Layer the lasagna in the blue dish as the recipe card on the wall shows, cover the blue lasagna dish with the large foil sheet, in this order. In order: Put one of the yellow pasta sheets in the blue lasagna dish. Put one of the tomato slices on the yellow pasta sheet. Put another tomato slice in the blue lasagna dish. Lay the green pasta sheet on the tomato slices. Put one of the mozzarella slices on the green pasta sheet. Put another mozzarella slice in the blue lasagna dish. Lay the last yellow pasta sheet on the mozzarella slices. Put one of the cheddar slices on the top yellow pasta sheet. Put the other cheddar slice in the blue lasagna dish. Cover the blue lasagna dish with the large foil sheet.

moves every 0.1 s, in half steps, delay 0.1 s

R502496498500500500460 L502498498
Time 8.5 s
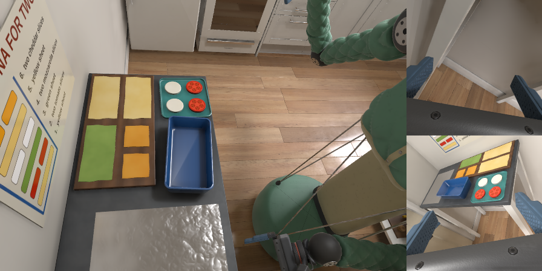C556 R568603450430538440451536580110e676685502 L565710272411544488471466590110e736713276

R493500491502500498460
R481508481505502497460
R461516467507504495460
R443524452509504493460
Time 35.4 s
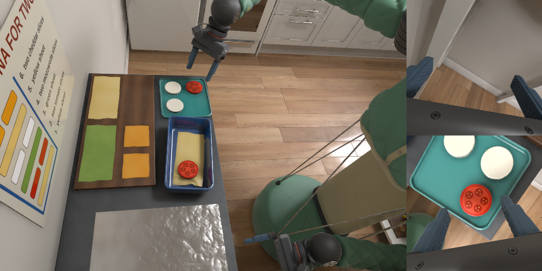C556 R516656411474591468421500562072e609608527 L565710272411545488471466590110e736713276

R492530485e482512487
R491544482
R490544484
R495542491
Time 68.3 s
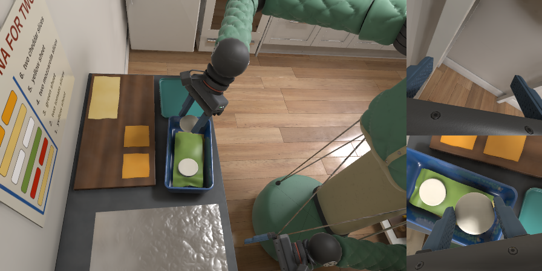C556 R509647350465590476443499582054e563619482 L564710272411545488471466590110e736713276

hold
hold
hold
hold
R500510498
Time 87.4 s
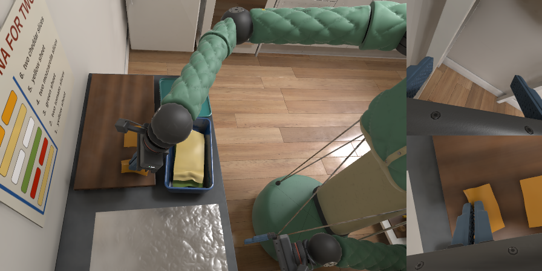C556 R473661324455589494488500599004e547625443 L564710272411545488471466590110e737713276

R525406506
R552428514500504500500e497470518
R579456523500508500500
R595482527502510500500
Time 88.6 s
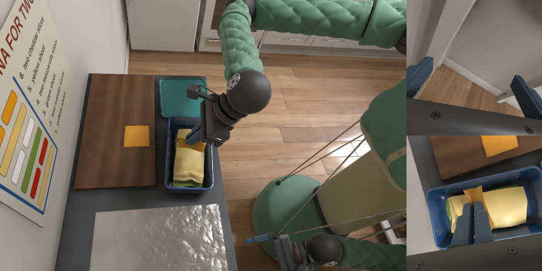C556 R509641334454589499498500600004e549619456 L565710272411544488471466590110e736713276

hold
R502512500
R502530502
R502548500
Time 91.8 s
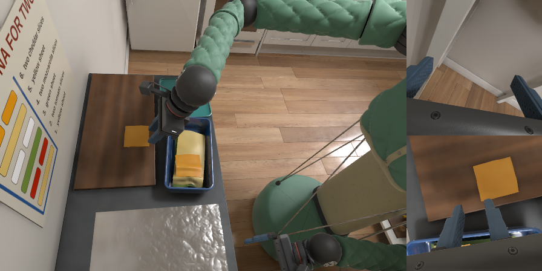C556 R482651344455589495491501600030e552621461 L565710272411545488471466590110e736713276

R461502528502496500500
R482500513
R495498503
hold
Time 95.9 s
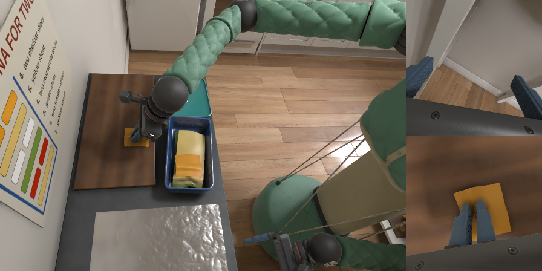C556 R470667349455589495489500599008e554626463 L565709272411544488471466590110e736713276

hold
hold
hold
R502484498
R502464498
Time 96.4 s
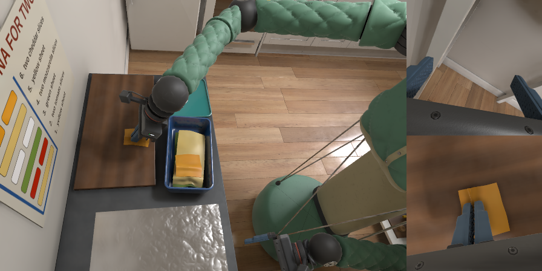C556 R470667349455589494489500599004e554626463 L565710272411544488471466590110e736713276

R500434498
R504412501
R514400500e488454500
R528406502
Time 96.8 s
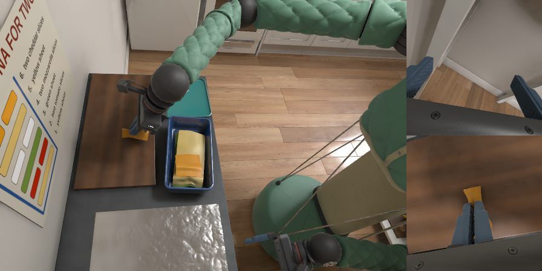C556 R470655349455589494489501599004e553621463 L564710272411545488471466590110e736713276

R556430507502504500500
R585462511500506500500
R601484514500508500500
R603496514500508498500
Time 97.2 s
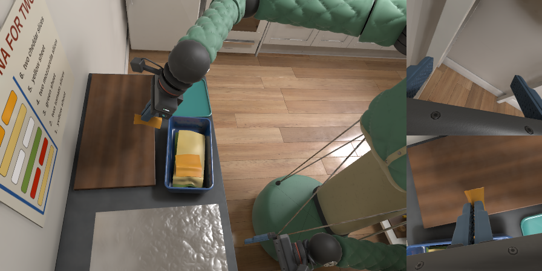C556 R482641350454589496491500600004e553615467 L565710272411544488471466590110e737713276

R601502512502508498500
R593502511502506498500
R571502509500504498500
R550500506
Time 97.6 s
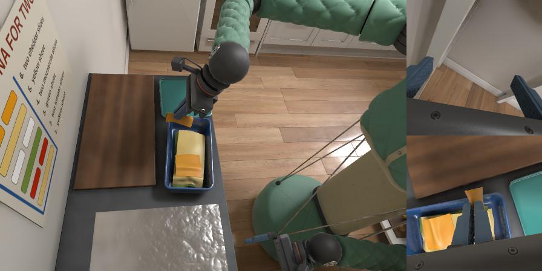C556 R502641353455589499496500600004e557617473 L565709272411544488471466590110e736713276

R528500502500502500500
hold
hold
hold
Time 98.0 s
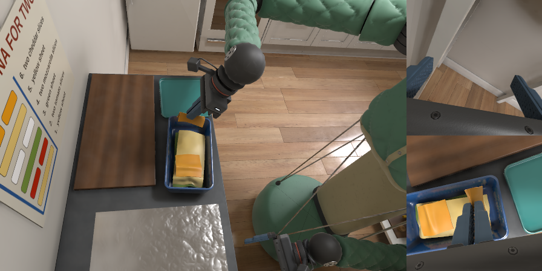C556 R509641354455589499497500600004e558618475 L565709272411544488471466590110e736713276

R502512500
R504530503e506512503
R504548503e508518503
R503556496e508526501
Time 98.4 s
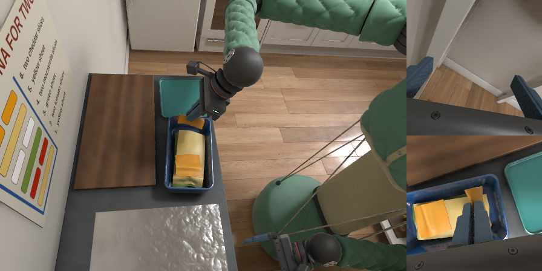C556 R509645355455589499497500600004e559619476 L565710272411544488471466590110e736713276

R503556480496500499500
R503544466494500499500
R504536464494500499500
R502530472494500499500
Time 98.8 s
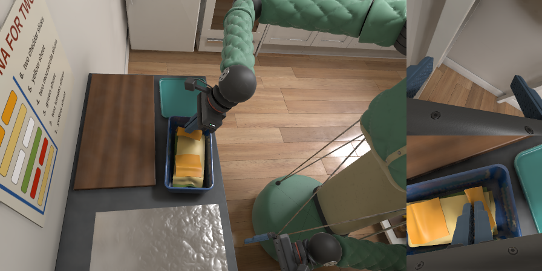C556 R509656351455589497497502600004e560625474 L565709272411545488471466590110e736713276

R502524486
R503518496498500502510
R503512496
R503504492500500500520
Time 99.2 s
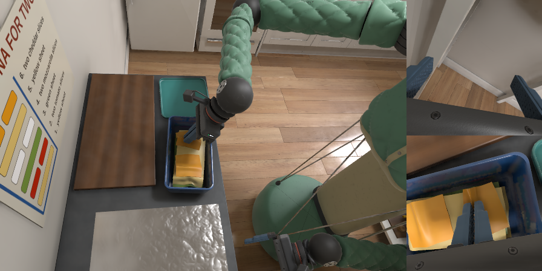C556 R509662348455589494498505600004e560629473 L565710272411544488471466590110e736713276

R502498488
R502496486502500500510
R502498486
R502498488
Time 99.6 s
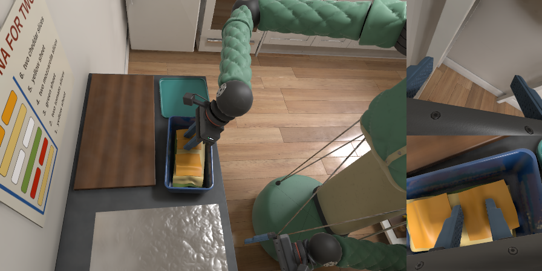C556 R509663346455589495498505600034e559629471 L565710272411544488471466590110e736713276

R503496492
hold
R502498498
hold
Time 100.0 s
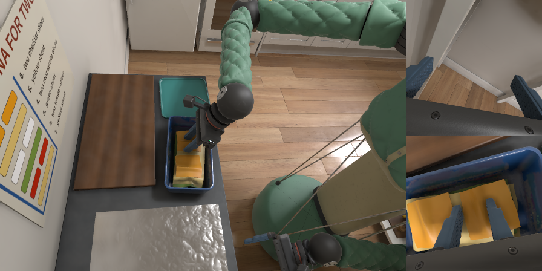C556 R509663344455589495497504600034e559630469 L565710272411544488471466590110e736713276

R502494498
R502482498
R503464496
R501438492
R501422482500500500489e477466478
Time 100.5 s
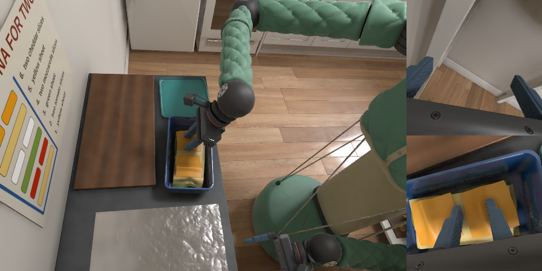C556 R509660344455589495497504600034e558628469 L565710272411545488471466590110e736713276

R502430452500498500500e467468452
R502452423502496500500
R501470405502496500500
R502482399502496502500
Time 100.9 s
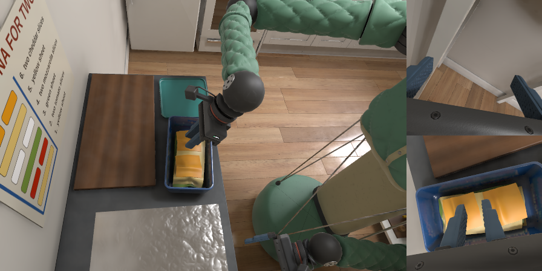C556 R509646335455589494496504600023e551622459 L565709272411544488471466590110e736713276

R502486399502496502500
R502486399502494502500
R502486399502494502500
R501486401502496502500
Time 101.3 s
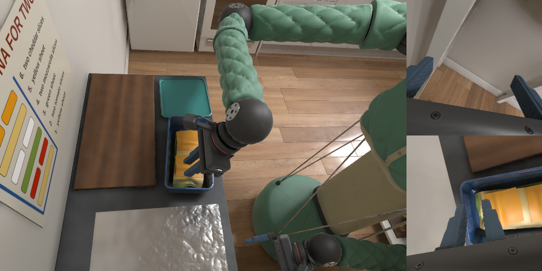C556 R509643313455589494492503600023e544621438 L565710272411545488471466590110e736713276

R501486407502496500500
R502488413502494500500
R502490436
R503492458500498502500
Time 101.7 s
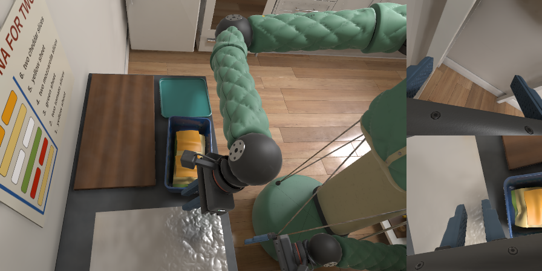C556 R508641292455589495489500599023e541618418 L565710272411545488471466590110e736713276

R501494480
hold
R502496502
hold
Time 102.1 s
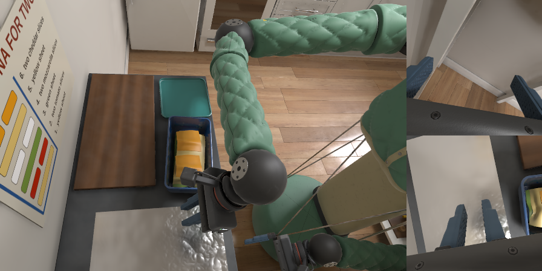C556 R508641286454589494488500599023e540617412 L565710272411544488471466590110e737713276

hold
hold
R501496504
R501496506
hold
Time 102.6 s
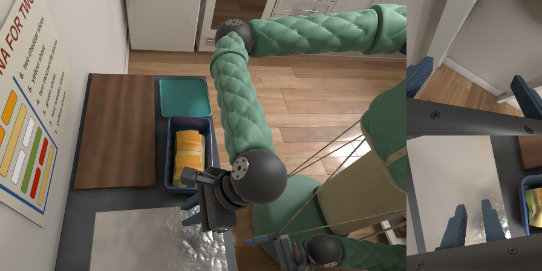C556 R508641286454589494488500599023e540617412 L565710272411544488471466590110e737713276

hold
hold
R500500502
R498504502
R497506504
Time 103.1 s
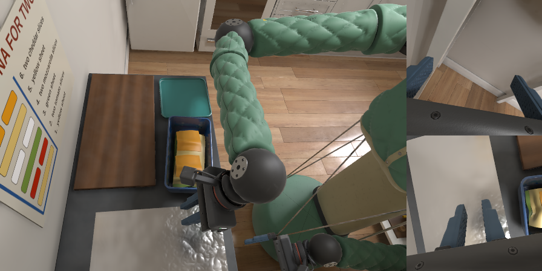C556 R508641287454589494488500599023e540618412 L565710272411544488471466590110e737713276

R497506504
R495506503
R496508501
R498508502
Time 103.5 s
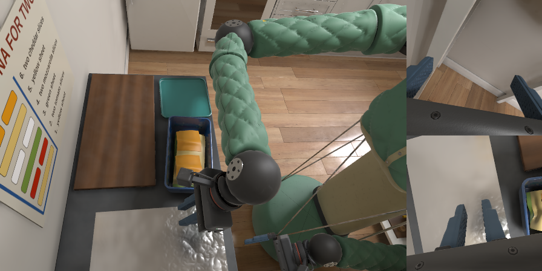C556 R507643287454589494488500599023e540618413 L565710272411544488471466590110e737713276

R498506502
R495506503
R495506503
R497506504
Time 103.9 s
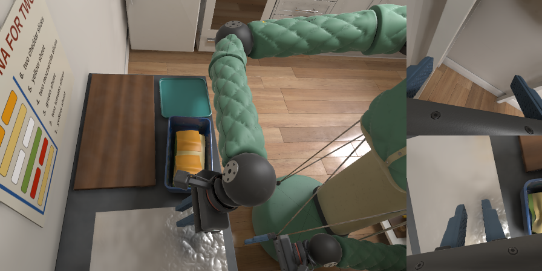C556 R506645287454589494488500599023e541619413 L565710272411544488471466590110e737713276

R498506502
R496508501
R495508503
R495508503
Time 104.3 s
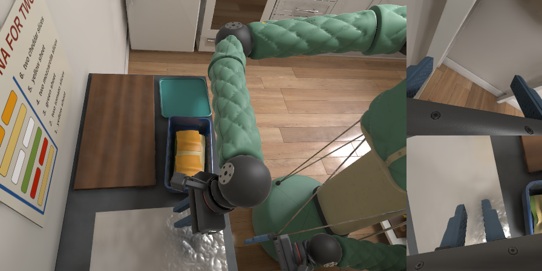C556 R504648287454589494488500599023e541620413 L565710272411544488471466590110e737713276

R497506504
R498506502
R496506501
R496508501
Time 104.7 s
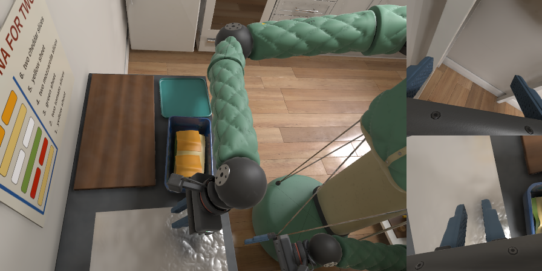C556 R503650287454589494488500599023e541621413 L565710272411544488471466590110e737713276

R497508504
R497506504
R495506503
R496506501
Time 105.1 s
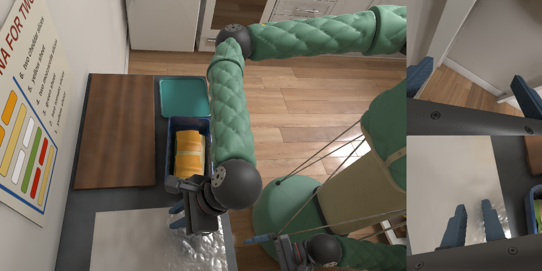C556 R502652287454589494488500599023e541622414 L565710272411544488471466590110e737713276

R496506501
R496506501
R497508504
R497508504
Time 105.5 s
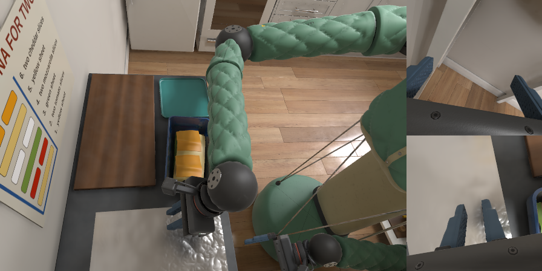C556 R501654287454589494488500599023e542623413 L565710272411544488471466590110e737713276

R495506503
R496506501
R498506502
R498508502
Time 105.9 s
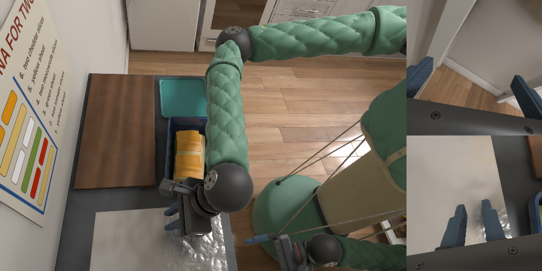C556 R500656287454589494488500599023e542624414 L565710272411544488471466590110e737713276

R495506503
R495506503
R495506503
R498508502
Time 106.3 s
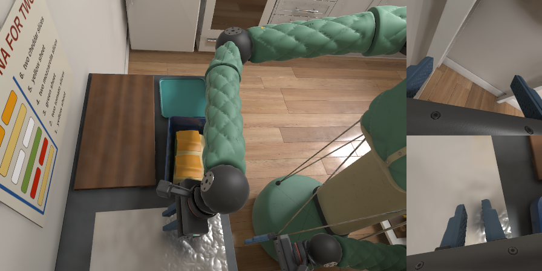C556 R498659287454589494488500599023e542625414 L565710272411544488471466590110e737713276

R498508502
R496508501
R495506503
R495506503500498500500
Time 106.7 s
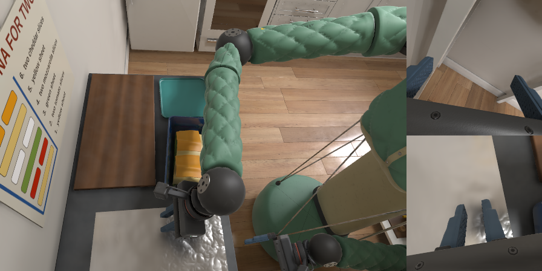C556 R497661287454589494488500599023e543626414 L565710272411544488471466590110e737713276

R496506501
R498506502
R498506502
R497504504
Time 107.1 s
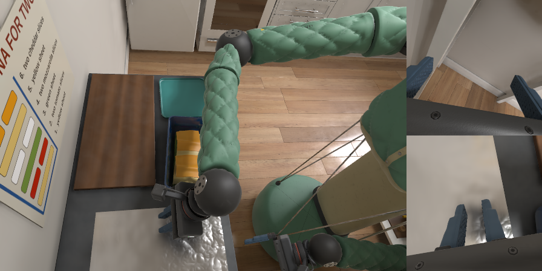C556 R496663287454589494487500599023e543627414 L565710272411544488471466590110e737713276

hold
R500498502
hold
hold
R502510502
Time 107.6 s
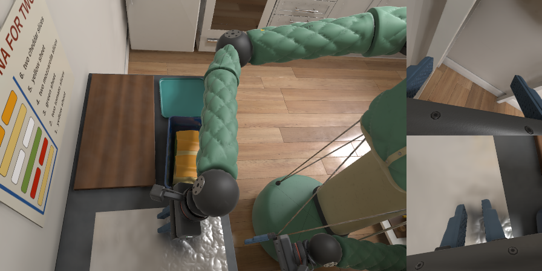C556 R496664287454589494487500599023e543627414 L565710272411544488471466590110e737713276

R502524502
R500532502
R500528502
R502518502
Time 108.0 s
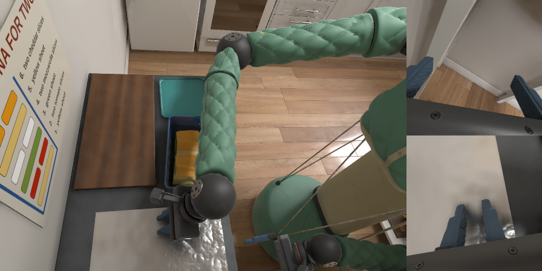C556 R495670287454589494487500599023e544629414 L565710272411545488471466590110e737713276

hold
hold
R502502500500500500497
hold
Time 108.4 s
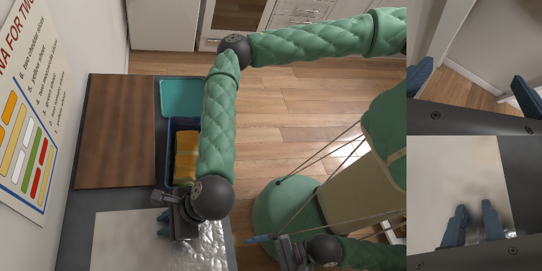C556 R495671287454589494487500599023e544630414 L565710272411544488471466590110e737713276

R502502502500500500497
hold
R502502502500500500497
hold
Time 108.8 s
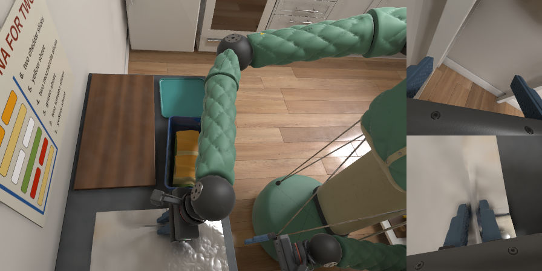C556 R495671287454589494487500599014e544630414 L565710272411544488471466590110e736713276

R502502502500500500497
hold
R502502502500500500497
hold
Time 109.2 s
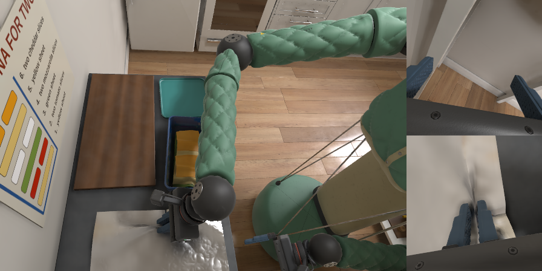C556 R495671287454588494488500599007e544630414 L565710272411544488471466590110e736713276

R502502502500500498497
hold
hold
hold
R504482503
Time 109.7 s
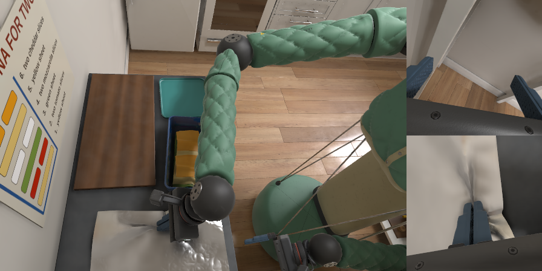C556 R495671287454589494488500599002e544630413 L565710272411544488471466590110e736713276

R506460503
R508430501
R512408502 L502496502
R512396504e486452498
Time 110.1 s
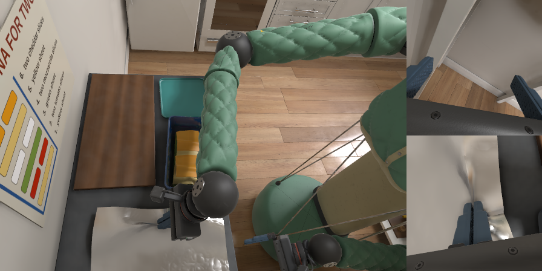C556 R496663287454589494488500599002e543627413 L564710272411545488471466590110e737713276

R510396504e486450496
R508398503e487448492
R510398504
R512398504
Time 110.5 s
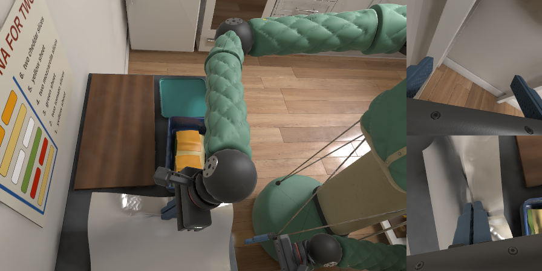C556 R498642287454589494488500599002e540616413 L565710272411544488471466590110e736713276

R513398506
R518408517500496500500
R522424530500492500500
R521448534500482500500
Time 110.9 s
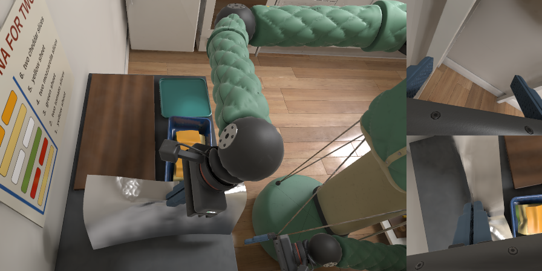C556 R500621289454589494486500599002e538605413 L565710272411544488471466590110e736713276

R520472527500472500500
R518482527500466500500
R520486529498466500500
R523490534498466500500
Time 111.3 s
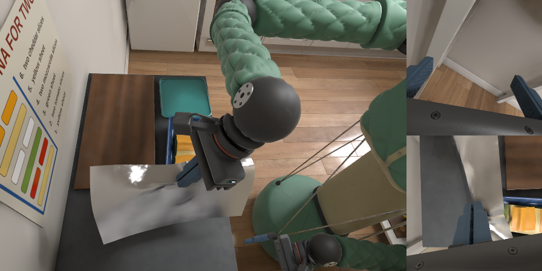C556 R504613295456589486468500595002e538602422 L565710272411544488471466590110e736713276

R525492536500468500500
R524496538500466500500
R524498538500466500500
R526498539500468500500
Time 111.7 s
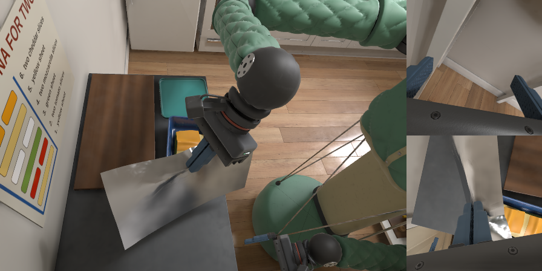C556 R509612302461589475446500584002e540604434 L565710272411544488471466590110e736713276

R526496541500466500500
R526496541500466500500
R526496539500468498500
R526496539500466498500
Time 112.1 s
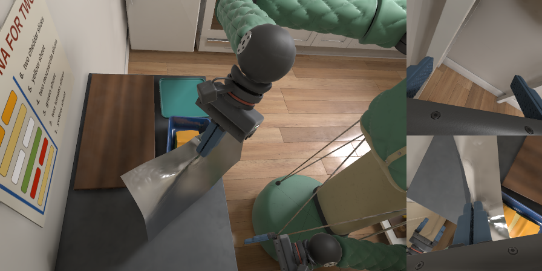C556 R514612311468588466427500568002e543606446 L565709272411544488471466590110e736713276

R526496539500466500500
R526498539500466500500
R528496539500466500500
R526496539500468500500
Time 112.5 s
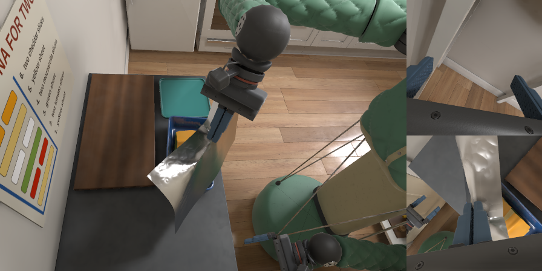C556 R520612319478589459412500547002e547608457 L564709272411544488471466590110e736713276

R528498539500468500500
R528498539500466498500
R526496539500466498500
R527496537500468500500
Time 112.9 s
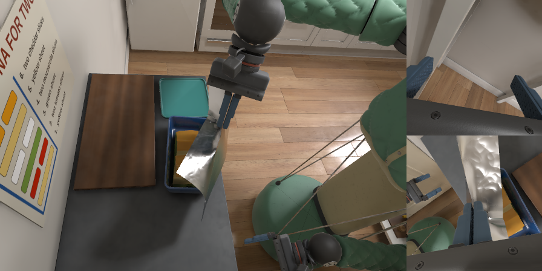C556 R525612328489589455403500524002e552610467 L565709272411544488471466590110e736713276

R525496536500470500500
R522496530500474500500
R515496519500482500500
R509498507
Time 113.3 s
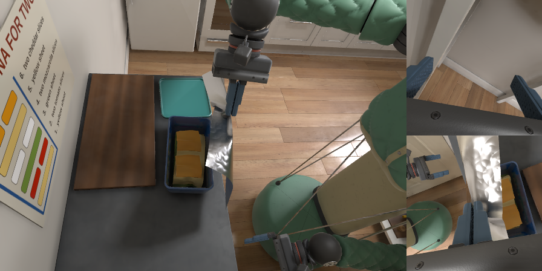C556 R530611336499588453400500502002e556611474 L565709272411544488471466590110e736713276

hold
hold
hold
hold
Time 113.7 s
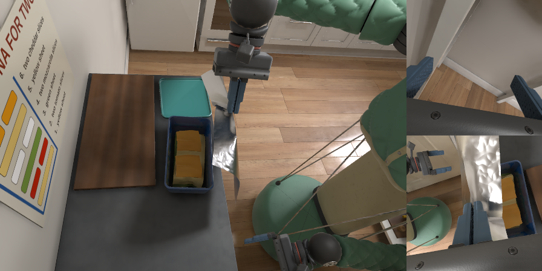C556 R531611337501588453400500498002e556611475 L564709272411545488471466590110e736713276

R502496498500498500500
R503498496
R503498494
hold
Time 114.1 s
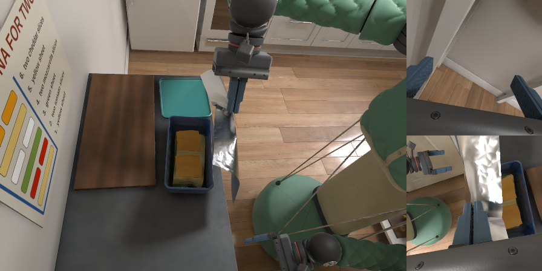C556 R531611337502588453400500497002e556611475 L564709272411544488471466590110e736713276

hold
hold
R502514498
R502534500
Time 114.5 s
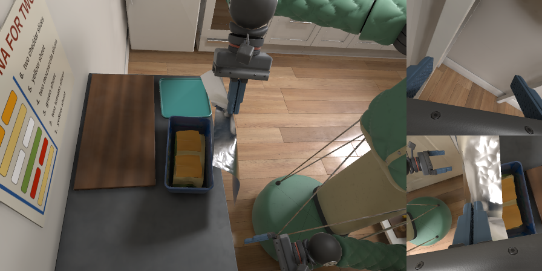C556 R531612337501588453400500497002e556611474 L564709272411544488471466590110e736713276

R500554500502502500500
R494566499
R476562498
R458548497
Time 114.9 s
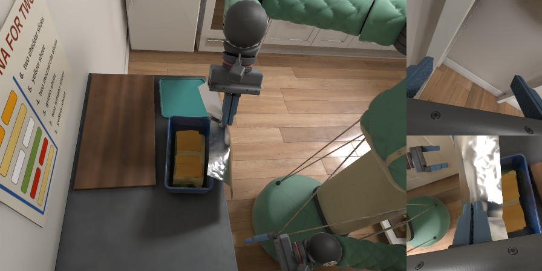C556 R529624337501589454400500498002e558617476 L564709272411545488471466590110e736713276

R444532495
R440520497
R438516496
R440520497
